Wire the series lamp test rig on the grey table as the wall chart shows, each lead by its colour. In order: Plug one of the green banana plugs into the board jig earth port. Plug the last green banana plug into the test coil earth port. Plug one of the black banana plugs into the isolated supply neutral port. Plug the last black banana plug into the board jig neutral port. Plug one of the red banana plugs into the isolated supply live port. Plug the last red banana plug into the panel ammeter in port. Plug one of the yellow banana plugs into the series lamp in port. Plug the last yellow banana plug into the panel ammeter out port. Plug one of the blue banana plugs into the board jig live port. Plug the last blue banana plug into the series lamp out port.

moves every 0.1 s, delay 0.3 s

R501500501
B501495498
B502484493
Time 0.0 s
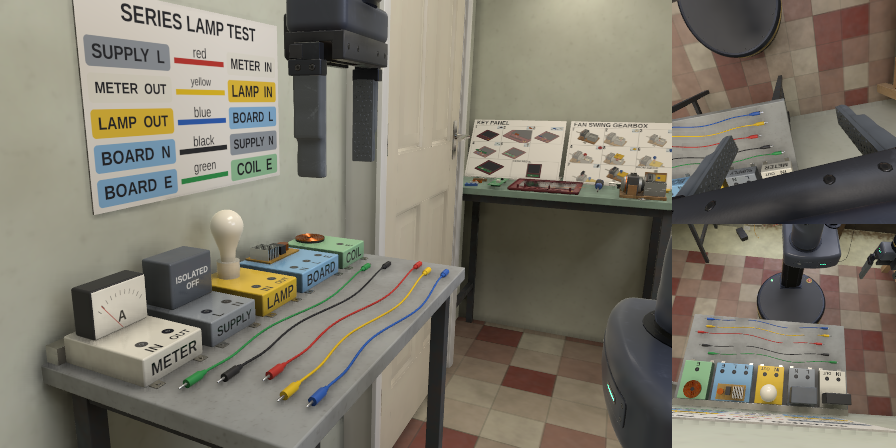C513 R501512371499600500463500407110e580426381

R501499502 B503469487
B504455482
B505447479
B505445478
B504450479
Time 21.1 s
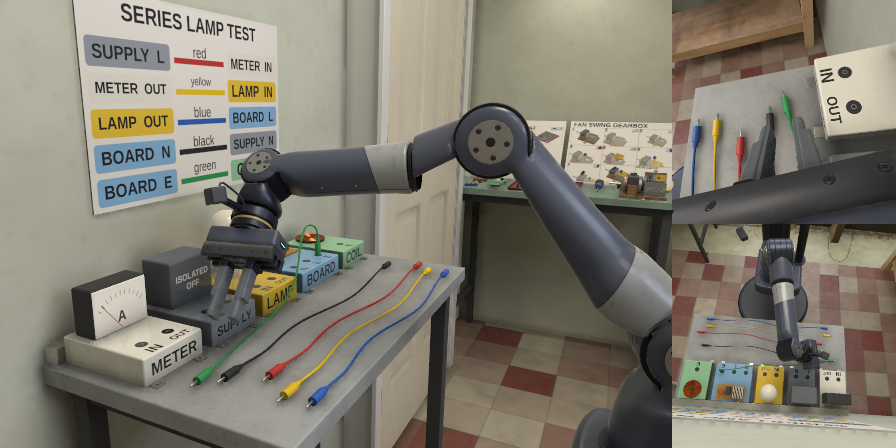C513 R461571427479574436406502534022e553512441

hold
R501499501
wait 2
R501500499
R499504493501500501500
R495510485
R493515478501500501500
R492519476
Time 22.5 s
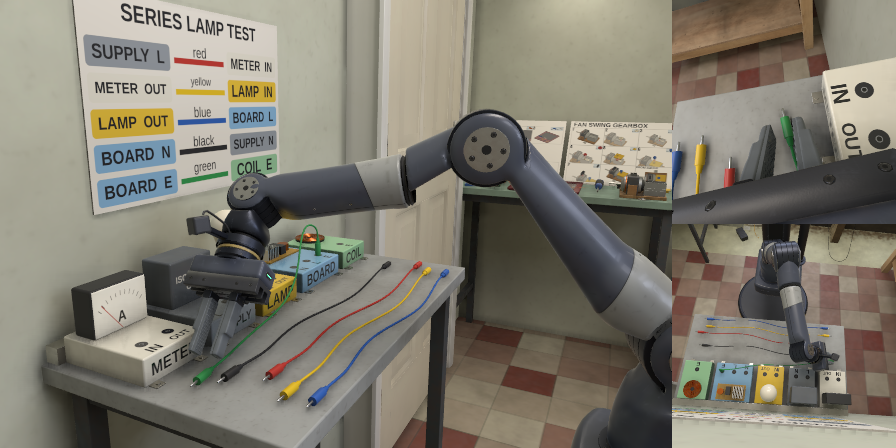C513 R457581417478574437406501533022e549515437

hold
hold
R501500501501500500478
hold
hold
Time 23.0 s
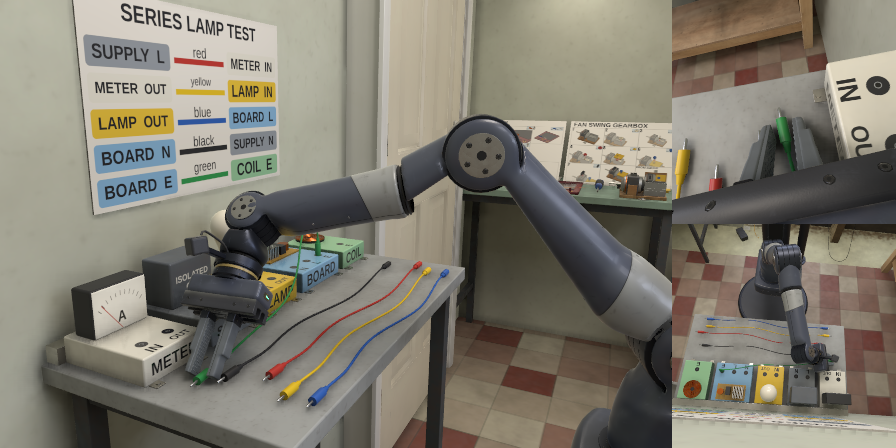C513 R456585416477574437406500533022e548515437

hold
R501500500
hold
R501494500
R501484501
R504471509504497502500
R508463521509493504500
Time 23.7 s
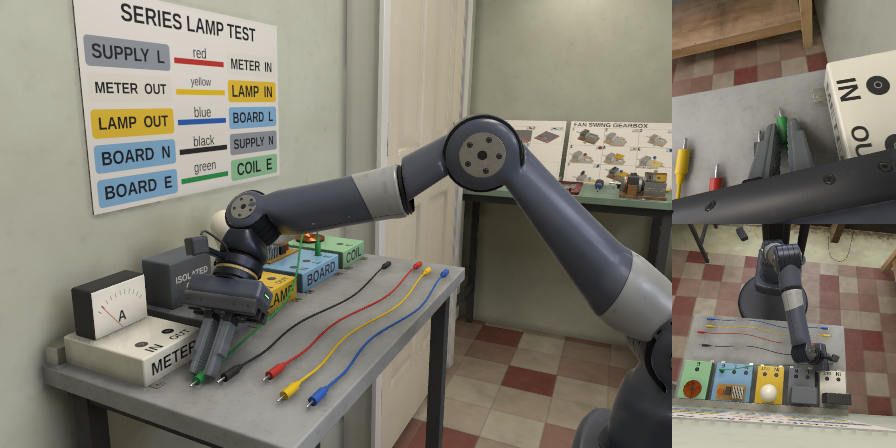C513 R457585416477575437406500533011e549515436

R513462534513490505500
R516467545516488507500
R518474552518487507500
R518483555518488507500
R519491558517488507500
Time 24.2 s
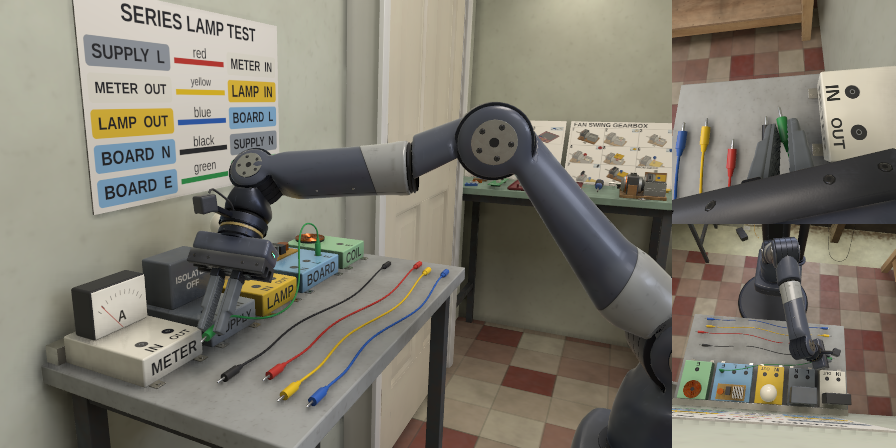C513 R460569427479582447403489522012e555509438

R519496559517487507500
R519497560518487507500
R519497560519487508500
R519496559519487508500
R518497559519487508500
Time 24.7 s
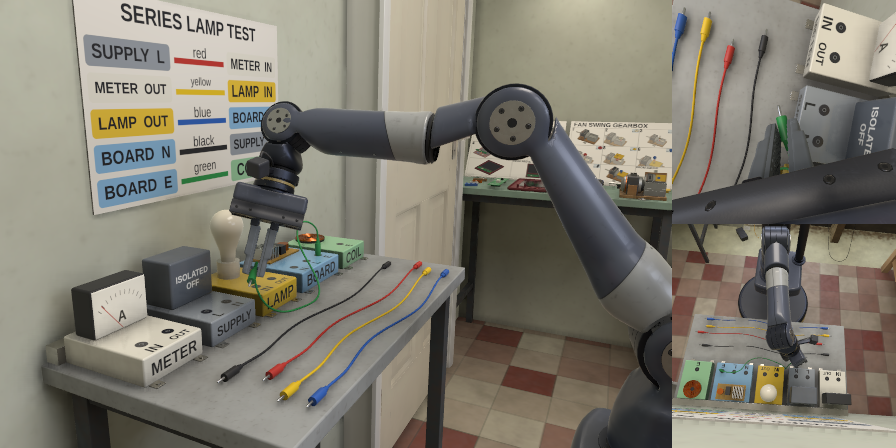C513 R471563458477593471404474492011e563504444

R518497560519487508500
R518496559519487508500
R518495559520486508500
R517495559520486508500
R517495559519487508500
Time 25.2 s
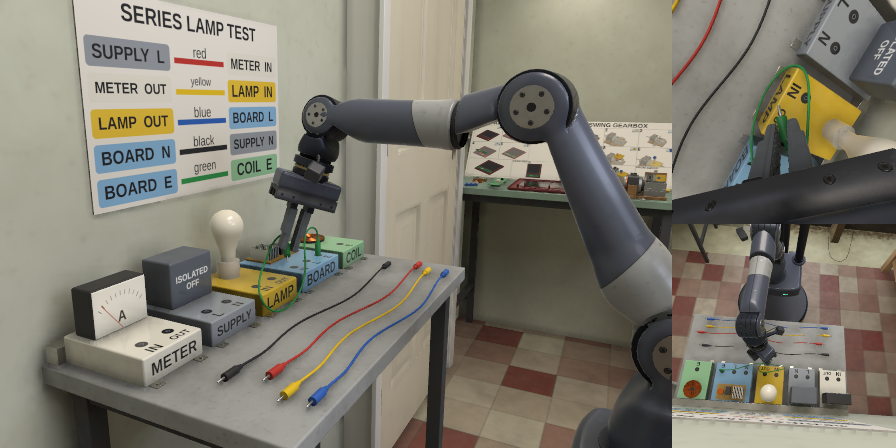C513 R480561491467594498415469458011e573499449

R518495559519487508500
R517494558519487508500
R517494558518488507500
R517495558518488507500
R517496556518488508500
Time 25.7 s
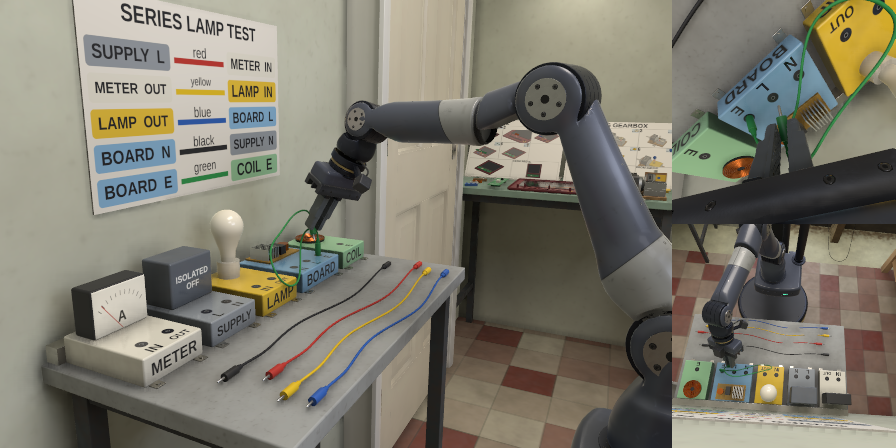C513 R490559523451585521433479429011e581498455

R518503544516489507500
R517515524512492505500
R513522510507495503500
R507521501503498501500
R503515498
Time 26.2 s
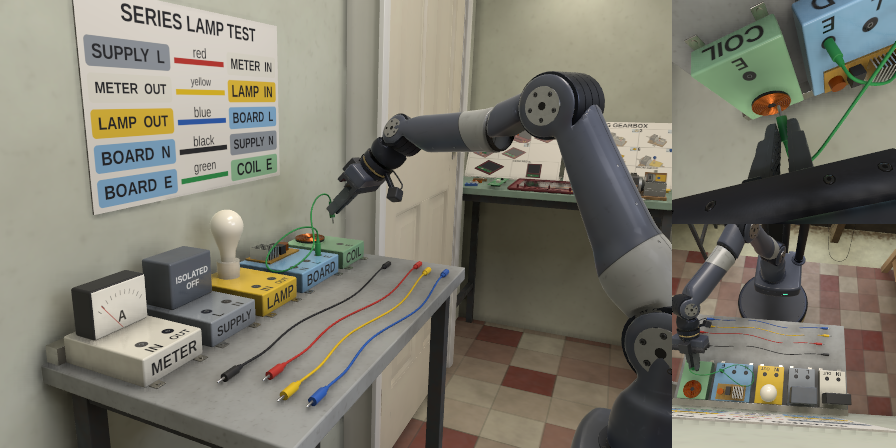C513 R500559551436569533452497412011e586501464

R501507498
hold
hold
hold
hold
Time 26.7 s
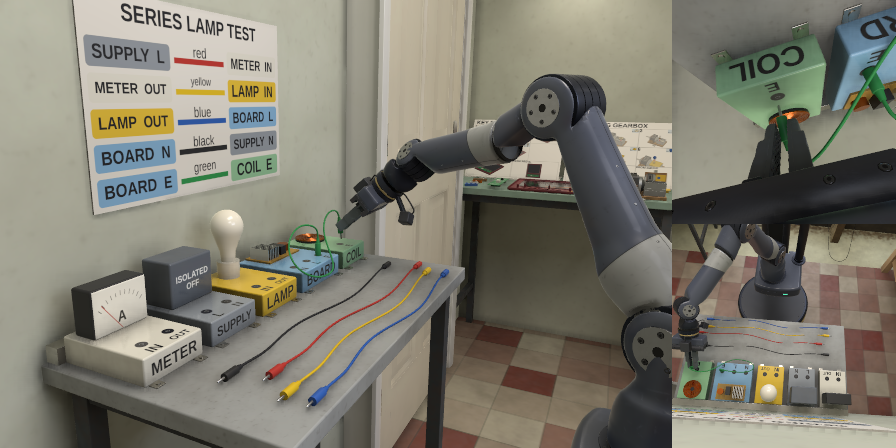C513 R502567552434567534455500411011e586501466

R500499499
hold
R500499499
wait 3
R501500500
R501502500
R501504499
R501505499
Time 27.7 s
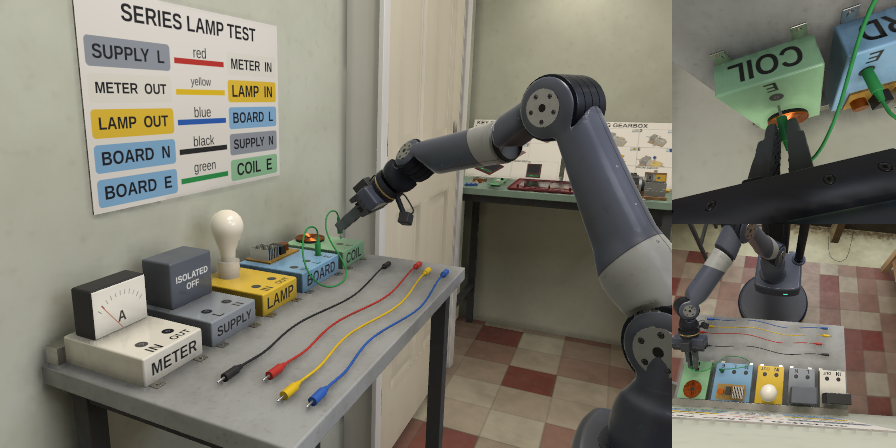C513 R502567552434567534455500411011e586501465

R500505499
R500505500
R501505500
R501505499
R501507499
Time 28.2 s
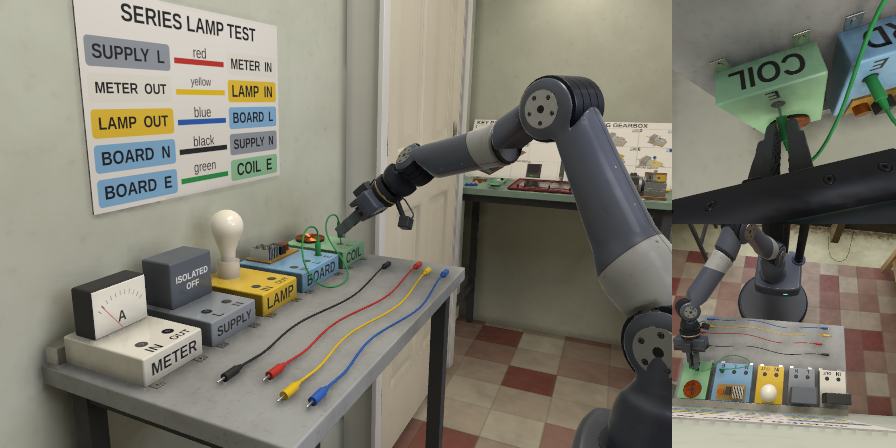C513 R502570552434567534455500411011e586502466

R502509499
R502511499
R501509499
R501510499
R501513499
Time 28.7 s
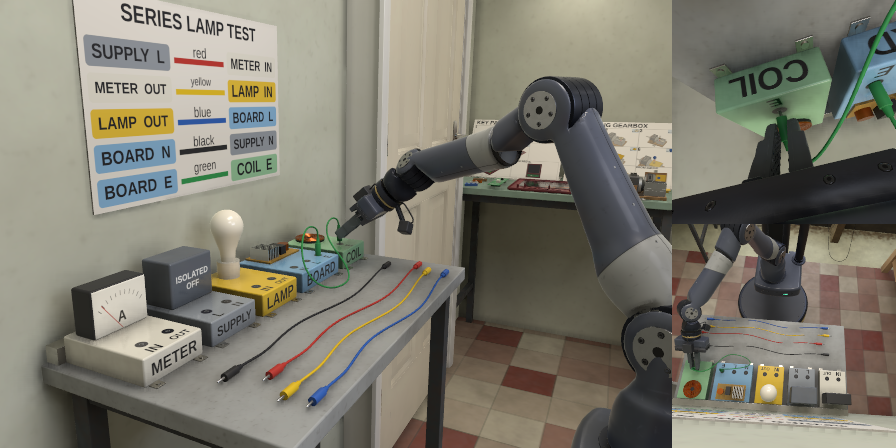C513 R502572552433566534455500411011e585502467

R501515499
R501516499
R500517499
R500516499
R500518500
